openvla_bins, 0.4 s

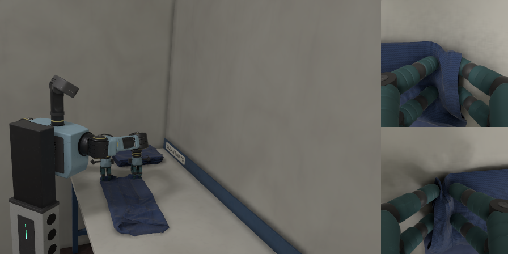R -350 320 2178, -5 98 18, 38 19 -91, 9, tips 18 -13 131, 19 12 132, -19 14 131, -19 -15 131. L -533 323 2112, -5 98 18, -38 -18 91, 10, tips 19 13 131, 19 -14 131, -19 -14 131, -19 17 131. Base. Camera 1750, 9 -96 -27

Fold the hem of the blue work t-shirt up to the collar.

128 128 127 128 128 128 0 128 133 128 128 124 127 128 124 128 128 132 128 128 129 127 128 128 128 0 128 123 128 128 132 128 128 132 128 128 124 128 128 128 128
